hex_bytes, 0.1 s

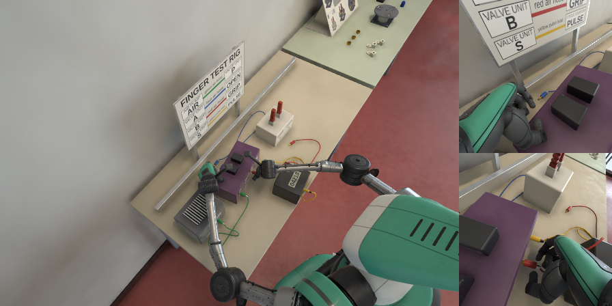R 75 1143 598, -38 92 -5, 52 26 82, 12, tips 18 28 106, 18 66 107, 6 44 74, -10 40 66, -21 39 60. L -99 1091 580, 34 91 25, 56 2 -83, 13, tips 18 -27 104, 17 -66 108, 7 -44 74, -10 -40 66, -21 -39 60. Base. Camera 1185, -4 85 53, 100 5 0

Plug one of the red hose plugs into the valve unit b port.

7FD80980E8067ED7D9E05800800800800800800800800800800800800800800800800800800800800800CDC800800800800800800800800800800800800800800800800800800
